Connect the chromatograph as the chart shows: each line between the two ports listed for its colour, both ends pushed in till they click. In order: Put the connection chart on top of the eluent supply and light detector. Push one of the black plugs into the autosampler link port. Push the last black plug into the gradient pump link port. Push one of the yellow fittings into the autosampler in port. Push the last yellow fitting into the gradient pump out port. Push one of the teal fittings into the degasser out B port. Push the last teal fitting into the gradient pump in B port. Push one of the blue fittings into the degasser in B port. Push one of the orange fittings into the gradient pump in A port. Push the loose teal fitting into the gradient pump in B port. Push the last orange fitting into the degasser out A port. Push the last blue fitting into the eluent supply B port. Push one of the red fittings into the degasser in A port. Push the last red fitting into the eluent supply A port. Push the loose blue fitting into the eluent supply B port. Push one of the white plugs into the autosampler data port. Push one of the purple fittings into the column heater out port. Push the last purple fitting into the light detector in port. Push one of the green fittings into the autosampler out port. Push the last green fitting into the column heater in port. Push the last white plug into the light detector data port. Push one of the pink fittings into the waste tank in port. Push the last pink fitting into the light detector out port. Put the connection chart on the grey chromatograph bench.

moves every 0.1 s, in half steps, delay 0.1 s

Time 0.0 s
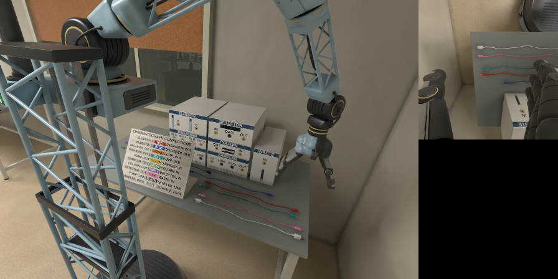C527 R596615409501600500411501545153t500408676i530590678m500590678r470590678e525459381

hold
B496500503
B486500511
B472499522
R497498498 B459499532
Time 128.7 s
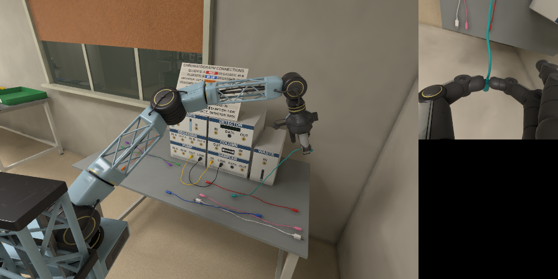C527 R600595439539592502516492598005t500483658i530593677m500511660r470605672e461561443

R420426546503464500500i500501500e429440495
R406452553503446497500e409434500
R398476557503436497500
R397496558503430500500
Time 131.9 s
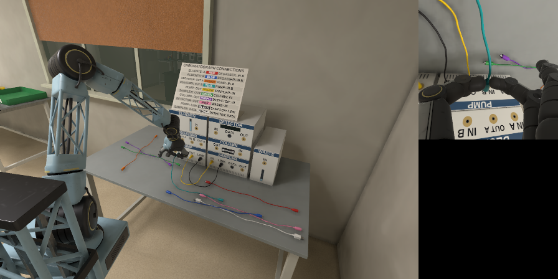C527 R455668521499590544405486526004t500484657i530594677m500512662r470605672e385533439

R507556571t500516492m500472479e505556573
R519538561
R522524547t500509499m500475481
R515512527t500510497m500475481
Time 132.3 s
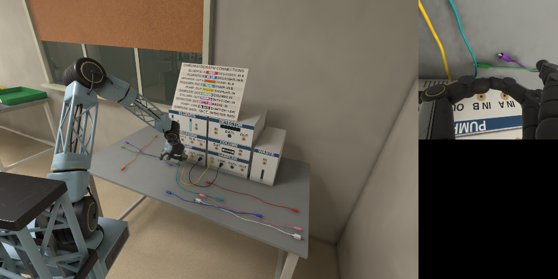C527 R456679535499590544405486526000t500491652i530594677m500508661r470605672e387543452

R509504511
Rt500511496m500474481
Rt500511495
Rm500474480
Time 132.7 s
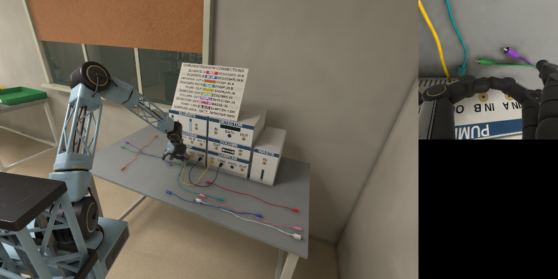C527 R457680537499590544405486526000t500491654i530594677m500508662r470605672e388544453

R500500500t500512494
Re513492494
Re529484485
Re540480479
Re540480479
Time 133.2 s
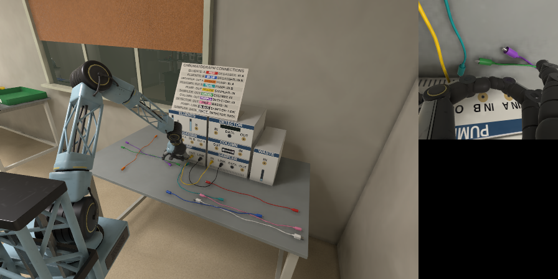C527 R457680537499590544405486526000t500492654i530594677m500508662r470605672e393541450

Re540482479
Re539484481
R500500500e539486481
Re538486483
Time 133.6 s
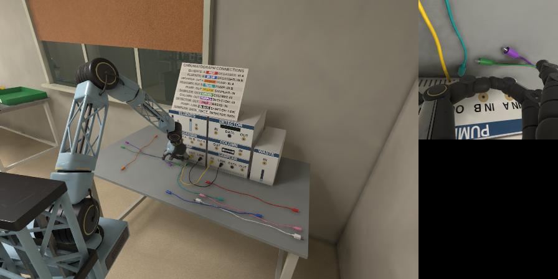C527 R457680537499590545405486526000t500492654i530594677m500508662r470605672e401538446

Re537490481
Re535490482
Re535492482
Re534492484
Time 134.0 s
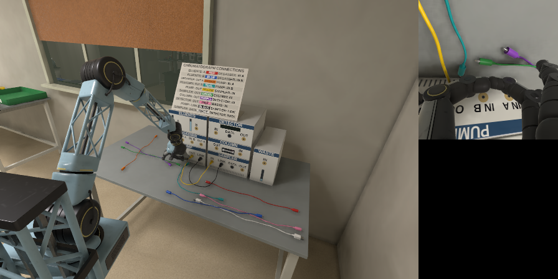C527 R457680537499590545405486526000t500492654i530594677m500508662r470605672e408536442

Re534494484
Re532494485
Re531494486
Re531496486
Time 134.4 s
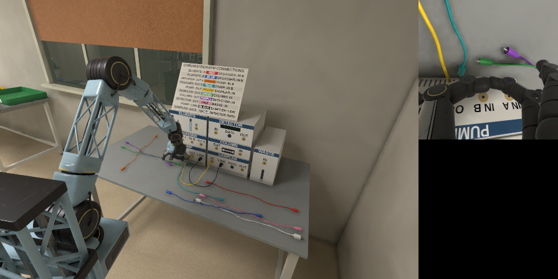C527 R457680537499590544405486526000t500492654i530594677m500508662r470605672e415535439

Re531496486
Re528498486
Re528498486
Re526500488
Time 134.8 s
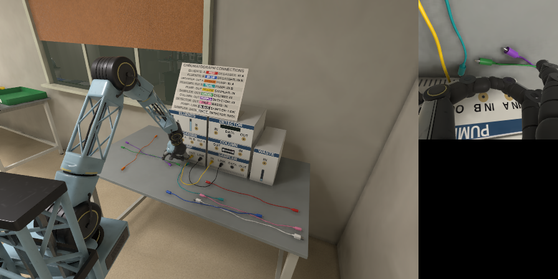C527 R457680537499590544405486526000t500492654i530594677m500508662r470605672e421534437

Re526498488
R497500500e526500488
Re525500489
Re523500490
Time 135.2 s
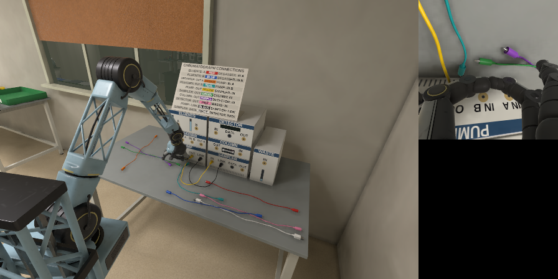C527 R457680537499590544405486526000t500492654i530594677m500508662r470605672e426534434

Re523500490
Re523502490
Re523502490
Re523502490
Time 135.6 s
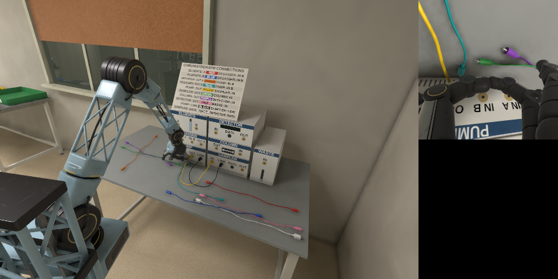C527 R457680537499590544405486526000t500492654i530594677m500508662r470605672e431534432

Re522502492
Re522502492
hold
R498492491500502500500t500510495i500502499m500476481r500505497e511496485
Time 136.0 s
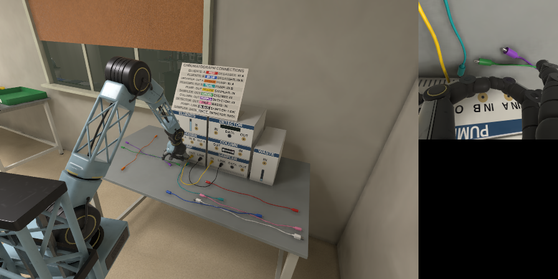C527 R457680537500590544405486526000t500492654i530594677m500508662r470605672e434534431

R490480477500508500500t500502499i500513493m500488489e493482471
R489462451500516500500t500491503i500520488m500504496r500511492e463464458
R488448431499524498500t500487504i500521487m500511498r500516487
R497444415497532500500i500519487
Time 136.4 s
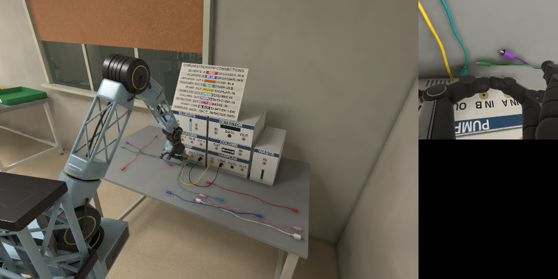C527 R455675530503590544407486534000t500488655i530609668m500510659r470613667e428527422

R513446406497538500500
R529452403497542500500i500506495e429458434
R542462408496546498500e447468443
R554472413494548500500i500501499r500501499e460478455
